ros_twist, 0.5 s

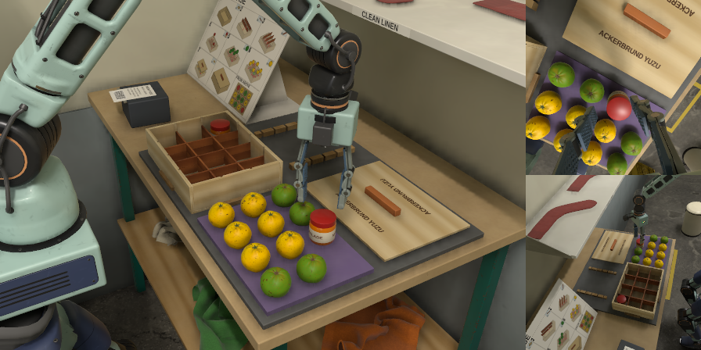R 514 -73 116, 0 1 -100, 69 -72 -1, 62. Base. Camera 3 -767 700, 41 74 -54, 87 -48 0

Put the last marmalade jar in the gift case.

twist: {linear: {x: 0.001, y: -0.017, z: -0.013}, angular: {x: 0.00, y: 0.00, z: 0.00}}
gripper: {position: 0.062}
cmd_vel: {linear: {x: 0.000, y: 0.000}, angular: {z: 0.000}}
